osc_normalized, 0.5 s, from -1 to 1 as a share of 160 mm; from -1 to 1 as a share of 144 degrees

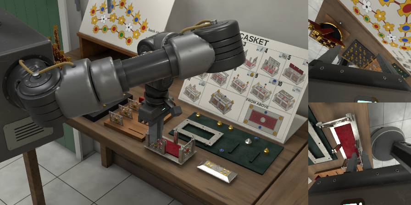R 406 -211 60, 0 0 -100, -97 -22 0, 16. L 536 318 287, 0 0 -100, 64 -77 0, 110. Base. Camera -223 -975 788, 54 66 -52, 78 -63 1

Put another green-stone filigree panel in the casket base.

[-0.018, 0.157, 0.197, 0.001, 0.000, 0.003, 0.56, 0.000, 0.000, 0.000, 0.000, 0.000, 0.000, -1.00, 0.000, 0.000, 0.000]
